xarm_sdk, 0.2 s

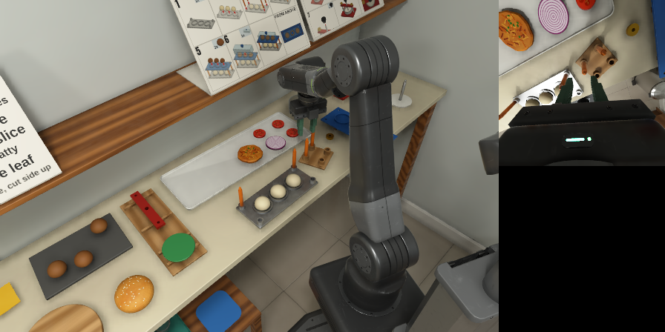R 563 -36 146, 0 0 -100, 1 -100 0, 34. Base. Camera -302 415 935, 69 -19 -70, -32 -95 -5
arm.set_servo_cartesian([562.7, -36.3, 146.3, 180.0, 0.3, 0.4])
arm.set_gripper_position(261)
base.move(0.0, 0.0, 0.0)

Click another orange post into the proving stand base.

arm.set_servo_cartesian([563.9, -43.8, 145.6, 179.7, 0.2, 0.4])
